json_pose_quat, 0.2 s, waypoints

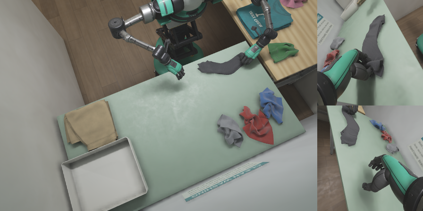R 470 -279 102, 0 0 -100, 71 70 0, 60, tips 15 9 124, 21 84 126, 4 84 125, -12 85 122, -27 87 109. L 537 227 16, 1 -3 -100, -30 95 -4, 1, tips 17 -47 119, 21 -62 124, 4 -64 123, -12 -65 122, -28 -67 110. Base. Camera 944 -578 1206, -27 10 -96, 40 92 -2
{"right": {"position": [0.470, -0.279, 0.102], "rotation": [0.003, -0.386, -0.922, -0.001], "gripper": 0.060, "thumb": [0.015, 0.009, 0.124], "index": [0.021, 0.084, 0.126], "middle": [0.004, 0.084, 0.125], "ring": [-0.012, 0.085, 0.122], "little": [-0.027, 0.087, 0.109]}, "left": {"position": [0.537, 0.227, 0.016], "rotation": [0.002, -0.151, 0.988, -0.018], "gripper": 0.001, "thumb": [0.017, -0.047, 0.119], "index": [0.021, -0.062, 0.124], "middle": [0.004, -0.064, 0.123], "ring": [-0.012, -0.065, 0.122], "little": [-0.028, -0.067, 0.110]}, "base": [0.000, 0.000, 0.000]}

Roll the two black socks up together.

{"right": {"position": [0.470, -0.279, 0.101], "rotation": [0.003, -0.385, -0.923, -0.001], "middle": [0.004, 0.085, 0.125], "ring": [-0.012, 0.084, 0.122], "little": [-0.027, 0.086, 0.109]}, "left": {"position": [0.537, 0.223, 0.014], "rotation": [0.002, -0.151, 0.988, -0.019], "gripper": 0.000, "thumb": [0.019, -0.063, 0.111], "index": [0.020, -0.046, 0.119], "middle": [0.004, -0.057, 0.122], "ring": [-0.012, -0.060, 0.122], "little": [-0.028, -0.061, 0.110]}}
